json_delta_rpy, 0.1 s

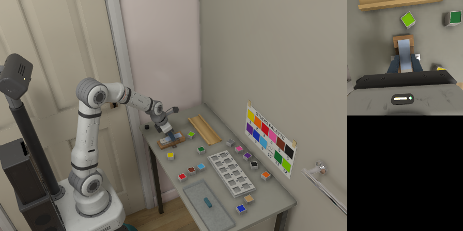R 536 106 842, 33 -3 -94, -10 -100 0, 32. Base. Camera -29 -1069 2022, 35 70 -63, 87 -50 -7

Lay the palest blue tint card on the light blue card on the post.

{"arm": {"grip": 0.28}}
